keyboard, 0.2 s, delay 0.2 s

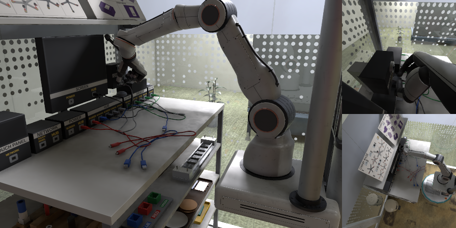R -239 271 1366, -46 85 27, 57 5 82, 2, tips 20 50 154, 26 83 157, 9 64 89, -15 61 79, -32 59 72. Base. Camera 415, 0 30 95, 100 1 0

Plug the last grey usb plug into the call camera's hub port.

> d1 x2 thumb -1 -7 5 index -1 5 5
